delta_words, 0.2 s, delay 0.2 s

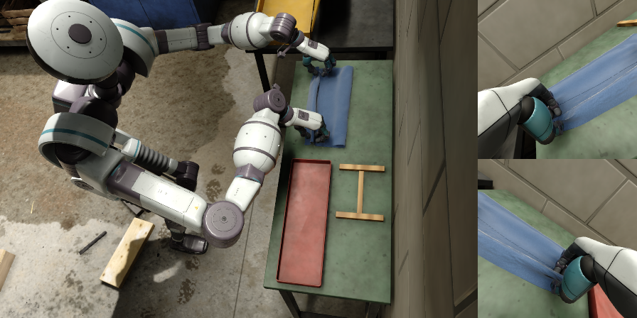R -13 1352 866, 3 100 -1, 98 -3 -19, 15, tips 23 45 150, 30 77 152, 6 82 153. L 40 1352 1163, 2 100 -1, -98 2 18, 14, tips 22 -45 150, 30 -78 153, 6 -82 153. Base. Camera 2190, -18 85 50, 98 21 0

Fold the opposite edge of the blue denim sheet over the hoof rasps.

R right 6 down 6 near 1 tipright 1 close 11t500506499i500495500m500495499 L right 6 down 5 tipright 1 close 11t500496500i500507500m500505500 B500500500
